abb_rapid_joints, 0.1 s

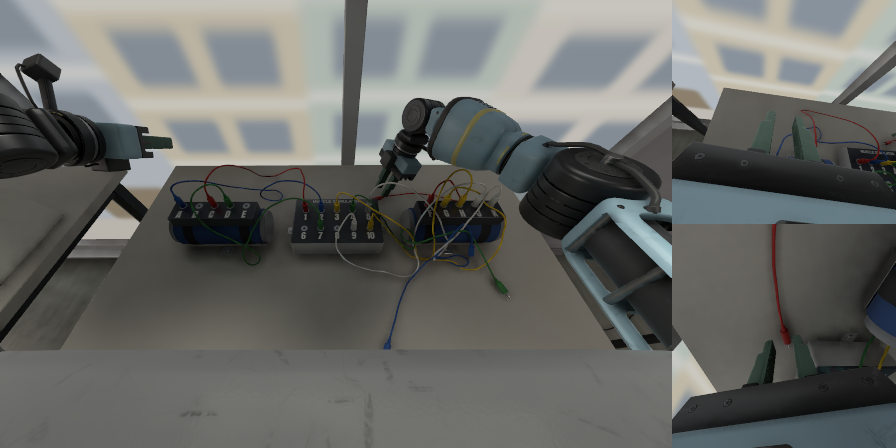R joints 108 16 -91 45 104 -79 -84, 645 -135 843, -10 28 -95, -94 -34 0, 25. L joints 146 75 -118 124 52 -50 -120, 566 345 1046, 81 -8 -58, -9 -100 0, 25. Torso joints 408. Base. Head 0 54. Camera 186 0 1303, 59 0 -81, 0 -100 0
T_ROB_R: MoveAbsJ [107.8,16.1,-91.1,45.0,104.2,-79.2,-83.6], vmax, fine, tool0;
T_ROB_R: g_MoveTo 25.4;
T_ROB_L: MoveAbsJ [145.8,74.9,-117.6,124.1,51.8,-50.3,-119.9], vmax, fine, tool0;
T_ROB_L: g_MoveTo 25.3;
Set_torso [407.7];
Set_base [0.0,0.0,0.0];
Set_head [-0.1,54.1];

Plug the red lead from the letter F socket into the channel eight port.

T_ROB_R: MoveAbsJ [105.6,15.5,-91.0,43.8,105.0,-77.3,-85.2], vmax, fine, tool0;
Set_base [0.0,0.1,0.0];
